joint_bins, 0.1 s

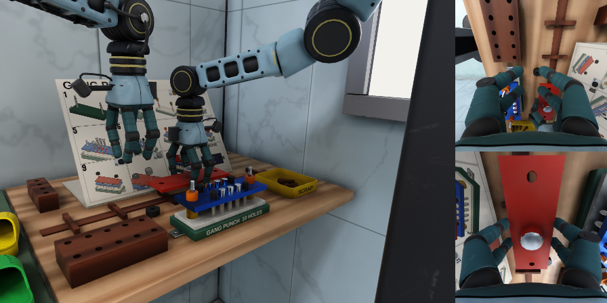R joints 31 7 -45 55 27 -75 -153, 487 -114 51, 0 0 -100, -100 -8 0, 61, tips 19 -38 130, 19 40 131, -19 40 131, -19 -38 131. L joints 55 23 -88 91 -123 79 75, 411 47 150, 0 0 -100, 100 9 0, 22, tips 19 19 131, 19 -19 131, -19 -20 131, -19 19 131. Torso joints 908. Base. Camera -121 232 295, 77 -58 -25, -59 -80 3

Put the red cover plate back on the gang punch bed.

123 135 129 151 129 114 134 106 128 128 128 128 128 128 128 128 128 128 128 128 128 128 128 128 128 128 128 52 128 128 128 128 128 128 128 128 128 128 128 128 128 128 128 128
